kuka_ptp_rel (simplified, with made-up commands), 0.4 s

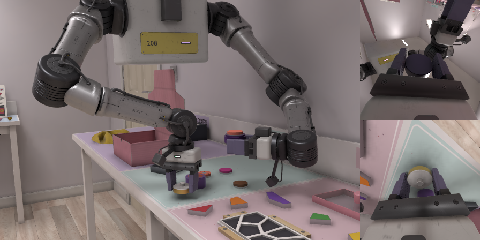R joints 56 31 -102 105 52 -71 -49, 374 -103 853, 0 0 -100, -74 -67 0, 51. L joints 45 15 -70 53 136 -104 -111, 425 34 960, -79 -61 0, 61 -79 0, 58. Torso joints 564. Base. Camera 1272 -516 1165, -90 41 -13, 42 91 -3

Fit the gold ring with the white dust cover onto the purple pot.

R: PTP_REL {A1 6.01, A2 -1.10, A3 4.29, A4 7.06, A5 6.67, A6 -8.39, A7 3.18}
R: GRIP(41.6)
L: GRIP(48.4)
